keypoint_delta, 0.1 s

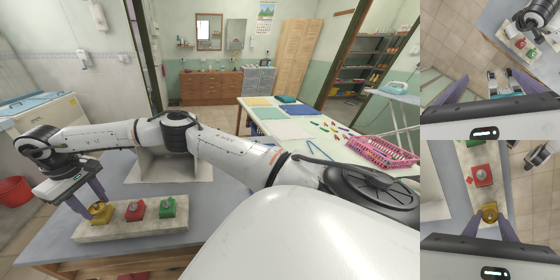R -370 437 252, 0 100 0, -24 -1 -97, 47. L -348 146 45, 0 100 0, 62 0 78, 128. Base. Head -52 34. Camera 538, 0 57 82, 100 0 0

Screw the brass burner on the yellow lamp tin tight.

R500500500522500480478500522 B500500500 E500500
